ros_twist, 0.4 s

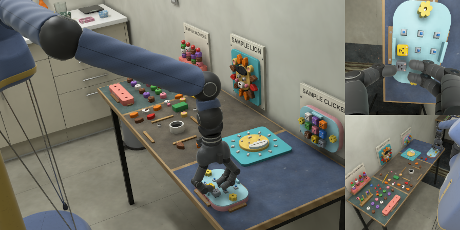R 243 -1059 852, 0 0 -100, 95 -32 0, 22, tips 0 -23 159, 15 22 160, -15 22 161. Base. Camera -620 -1880 1735, 59 67 -45, 71 -70 -11

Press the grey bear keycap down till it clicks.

twist: {linear: {x: 0.044, y: -0.014, z: -0.008}, angular: {x: -0.07, y: -0.20, z: 0.00}}
gripper: {position: 0.022}
thumb: {thumb_x: 0.000, thumb_y: 0.000, thumb_z: 0.000}
index: {index_x: 0.000, index_y: 0.000, index_z: 0.000}
middle: {middle_x: 0.000, middle_y: 0.000, middle_z: 0.000}
cmd_vel: {linear: {x: 0.000, y: 0.000}, angular: {z: 0.000}}
